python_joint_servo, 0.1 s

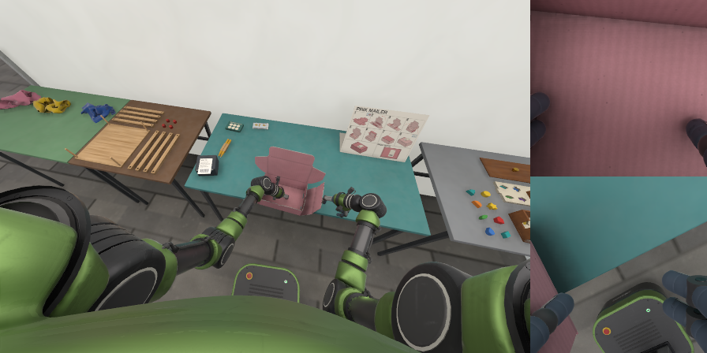R joints 22 -5 103 47 -86 95, 476 -276 923, 17 7 -98, -46 -88 -14, 69, tips 0 -44 146, 12 42 148, -12 42 147. L joints -18 11 67 41 -61 78, 556 7 820, 31 -2 -95, -14 -99 -2, 108, tips 0 62 145, 12 -61 147, -12 -64 145. Torso joints 757. Base. Camera 97 9 1748, 53 7 -85, 14 -99 0
right.servo_j([0.384, -0.080, 1.792, 0.820, -1.504, 1.664])
right.gripper.move(0.069)
right.move_thumb(0.000, -0.044, 0.146)
right.move_index(0.012, 0.042, 0.148)
right.move_middle(-0.012, 0.042, 0.147)
left.servo_j([-0.320, 0.200, 1.168, 0.718, -1.062, 1.364])
left.gripper.move(0.108)
left.move_thumb(0.000, 0.062, 0.145)
left.move_index(0.012, -0.061, 0.147)
left.move_middle(-0.012, -0.064, 0.145)
torso.move(0.757)
base.move(0.000, 0.000, 0.000)

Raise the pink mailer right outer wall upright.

right.servo_j([0.252, -0.056, 1.827, 0.756, -1.473, 1.760])
right.gripper.move(0.081)
right.move_thumb(0.000, -0.056, 0.143)
right.move_index(0.012, 0.046, 0.147)
right.move_middle(-0.012, 0.047, 0.147)
left.servo_j([-0.321, 0.208, 1.129, 0.721, -1.039, 1.347])
left.gripper.move(0.106)
left.move_thumb(0.000, 0.062, 0.146)
left.move_middle(-0.012, -0.061, 0.147)
torso.move(0.756)
